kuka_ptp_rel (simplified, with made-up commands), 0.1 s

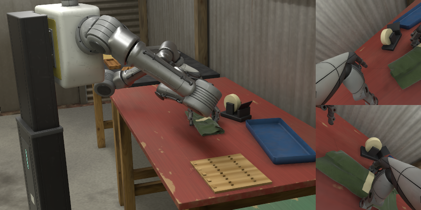R joints 41 43 -77 122 11 -95 105, 537 -145 15, 2 -1 -100, 95 -32 2, 85, tips 11 1 133, 25 100 135, 6 103 135, -11 102 131. L joints 30 15 -36 108 15 -86 29, 624 57 75, 0 0 -100, -93 36 0, 65, tips 10 5 133, 16 -107 136, 7 -47 80, -11 -44 71. Torso joints 750. Base. Camera -512 -1651 680, 46 83 -31, 87 -50 -4

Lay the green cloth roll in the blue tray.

R: GRIP(73.0)
R: SET_thumb({thumb_x 0.3, thumb_y 1.6, thumb_z 0.0})
R: SET_index({index_x 0.0, index_y -1.9, index_z -0.1})
R: SET_middle({middle_x 0.0, middle_y -1.5, middle_z 0.0})
R: SET_ring({ring_x 0.0, ring_y -1.7, ring_z 0.0})
L: GRIP(65.4)
